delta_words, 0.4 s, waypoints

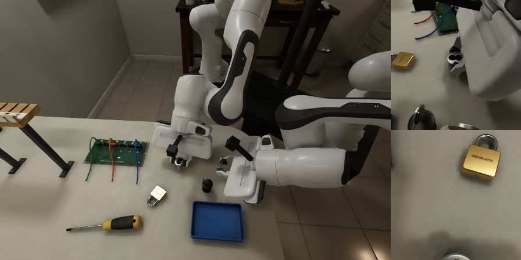R -54 519 336, -16 82 -56, -96 1 28, 33. L 80 465 282, -81 50 31, 36 0 93, 25. Camera 1356, 0 74 68, 100 0 0

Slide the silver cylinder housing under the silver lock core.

R right 1 down 1 away 1 tipaway 0 open 17 L right 0 close 10
